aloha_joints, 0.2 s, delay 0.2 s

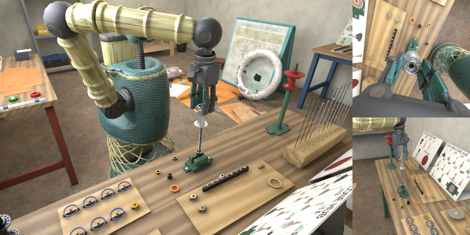R joints 163 24 35 95 -30 -84 129, 656 -165 269, 2 0 -100, -100 9 -2, 43. Torso joints 275. Base. Camera 1081 -671 622, -63 58 -52, 67 74 0
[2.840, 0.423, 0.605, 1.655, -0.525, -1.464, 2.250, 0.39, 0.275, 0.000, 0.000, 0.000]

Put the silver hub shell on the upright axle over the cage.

[2.831, 0.429, 0.592, 1.700, -0.538, -1.414, 2.261, 0.30, 0.275, 0.000, 0.000, 0.000]
